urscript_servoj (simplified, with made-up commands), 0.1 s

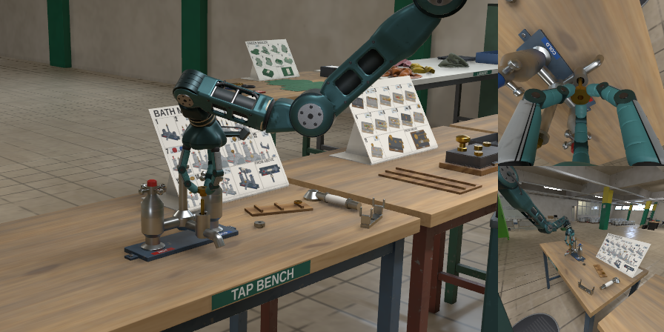R joints -13 37 69 -41 -106 -95, 570 41 1015, 0 1 -100, -11 99 1, 22, tips 0 -19 152, 16 9 152, -19 11 153. Torso joints 825. Base. Camera -230 1485 1465, 42 -88 -24, -90 -43 1
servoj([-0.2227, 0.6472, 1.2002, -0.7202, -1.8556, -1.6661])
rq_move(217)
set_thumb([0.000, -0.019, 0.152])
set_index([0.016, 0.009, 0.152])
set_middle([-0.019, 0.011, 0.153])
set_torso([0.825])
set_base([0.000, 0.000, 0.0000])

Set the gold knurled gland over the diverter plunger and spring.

servoj([-0.2224, 0.6402, 1.2080, -0.7192, -1.8490, -1.6609])
rq_move(242)
set_thumb([-0.001, -0.005, 0.146])
set_index([0.000, 0.003, 0.145])
set_middle([-0.001, -0.001, 0.142])
